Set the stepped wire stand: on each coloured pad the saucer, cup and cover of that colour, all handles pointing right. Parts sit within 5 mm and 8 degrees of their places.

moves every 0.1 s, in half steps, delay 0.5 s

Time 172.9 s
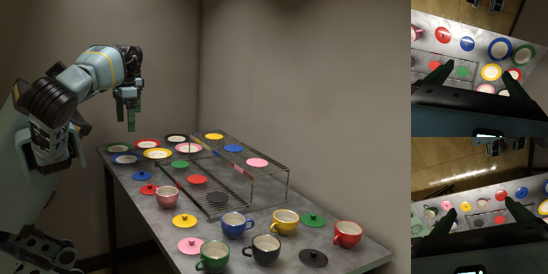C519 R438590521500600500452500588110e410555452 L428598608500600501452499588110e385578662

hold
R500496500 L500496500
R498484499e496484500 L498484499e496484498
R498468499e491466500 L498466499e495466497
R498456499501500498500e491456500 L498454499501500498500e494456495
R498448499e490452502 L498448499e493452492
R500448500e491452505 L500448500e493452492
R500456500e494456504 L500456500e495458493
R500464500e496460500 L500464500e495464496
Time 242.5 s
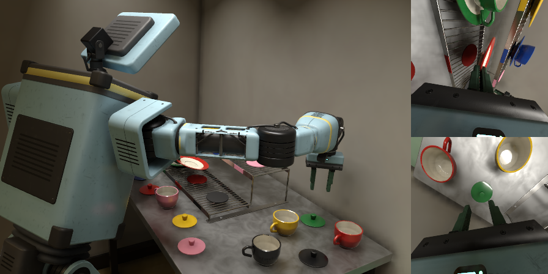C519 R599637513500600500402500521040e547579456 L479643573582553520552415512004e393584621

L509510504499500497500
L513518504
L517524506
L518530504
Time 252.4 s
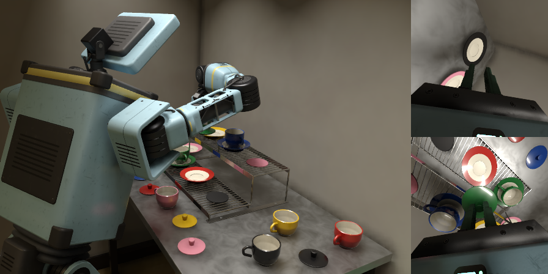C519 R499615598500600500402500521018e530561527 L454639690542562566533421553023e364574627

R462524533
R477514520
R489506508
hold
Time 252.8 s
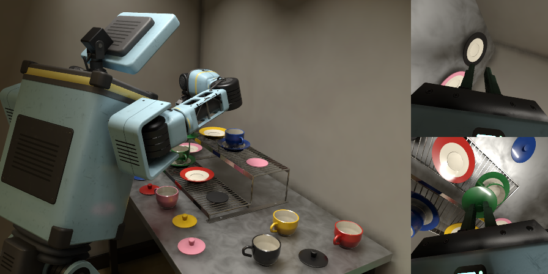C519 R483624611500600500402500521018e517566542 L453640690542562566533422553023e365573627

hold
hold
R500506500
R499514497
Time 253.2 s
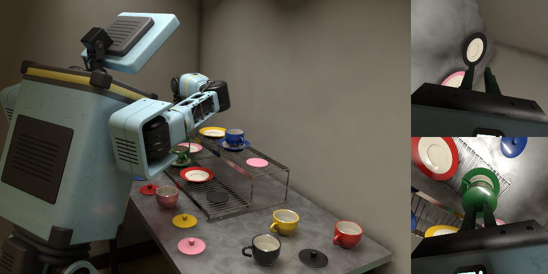C519 R477628616500600500402500521018e511569547 L453639690542562566533421553023e365573627

R497524496
R498532495e502508501
R497538496
R499536497
R499532497
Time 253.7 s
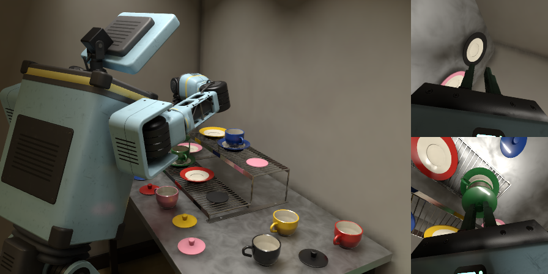C519 R477629616500600500402500521018e511570547 L453639690542562566533421553023e365573627

R500520500
R500512500
R500506500500500500516
hold
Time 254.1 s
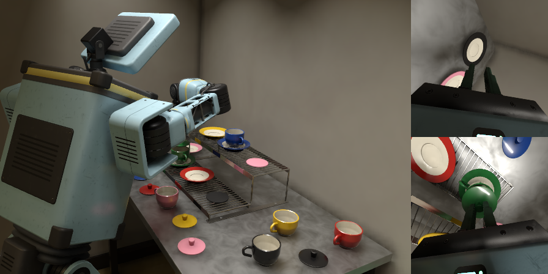C519 R476636615500600500402500521018e511573547 L453639690542562566533421553023e365573627

R500502500
hold
hold
hold
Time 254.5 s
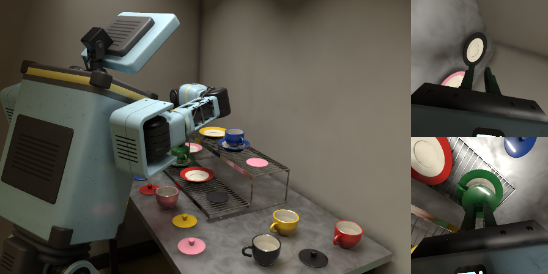C519 R476641615500600500402500521018e511575547 L453639690542562566533422553023e365573627

R500490500 L500512500
R501478498 L501526503502498501500
R509464491500502500500 L503538504
R521456479498502499540 L503544504
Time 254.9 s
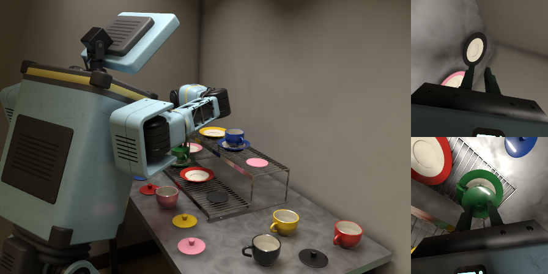C519 R476641615500600500402500521034e511575547 L453639690542562566533421553023e365573627

R540456464498504499540e540468464 L500538504
R555460446499506502540e556468449 L501530503
R567466435499508502540 L502516501
R575470427500508500532
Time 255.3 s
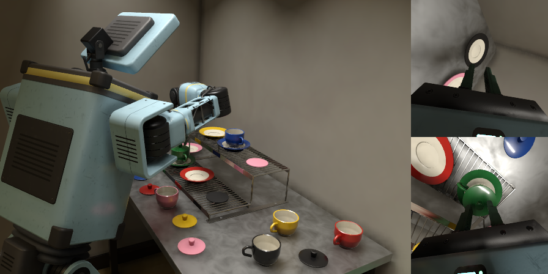C519 R477636614500600500402500521034e513573546 L454644690541562567533421552023e366577627

R577476424500508500500
R576480426500508500500e557490419
R579486425498508499500e551488413
R579494423497508501500
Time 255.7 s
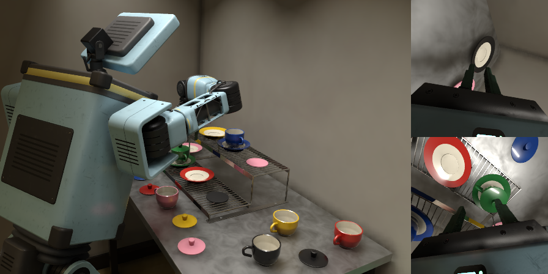C519 R488627603500600500403500525082e524567536 L454651691541562567532421552023e368581627

R579502423497508501500
R578506422500508500500
R578506422500508500500e531508404
R578506422498508499500
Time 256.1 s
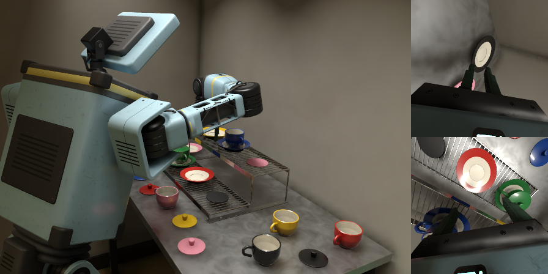C519 R505623587500600500405500531100e537564517 L454651691541562567532421552023e368581627

R579506423498508499500
R579506423500508500500
R579508423500508500500
R578508422498508499500
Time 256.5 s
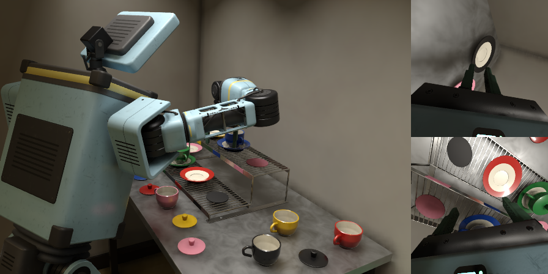C519 R523624570499600500407499537100e546566496 L454651691541562567533421552023e368581627

R578506422498508499500e498512426
R578506422500508500500
R577506424500510500500
R579506423498510499500
